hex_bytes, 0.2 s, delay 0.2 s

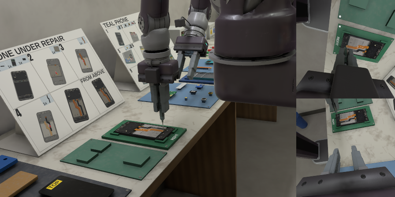R 84 310 1053, -33 75 -58, -88 -1 48, 32. L 4 338 867, 0 100 0, -90 0 43, 12. Base. Camera 428, -3 34 94, 100 9 0

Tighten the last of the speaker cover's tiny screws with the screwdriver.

800800800800800800A8880280181D7F67EA7AAFF5800800800
